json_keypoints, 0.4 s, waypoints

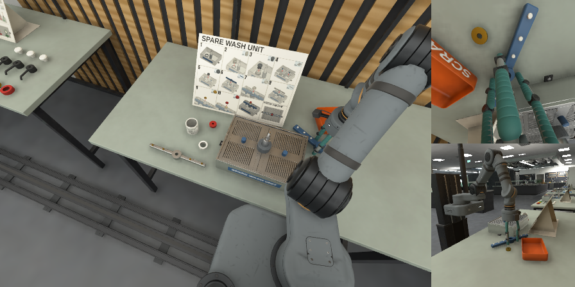R 534 -67 836, 0 0 -100, -87 -50 0, 66. Base. Camera 2 192 1579, 46 17 -87, 35 -94 0
{"arm": {"points": [533.6, -67.0, 955.6, 571.1, -45.4, 835.8, 496.9, -88.2, 835.5]}, "base": [0.0, 0.0, 0.000]}

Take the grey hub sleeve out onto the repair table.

{"arm": {"points": [528.5, -57.3, 1006.6, 565.8, -35.1, 886.8, 492.6, -79.5, 886.4]}, "base": [0.0, 0.2, 0.000]}
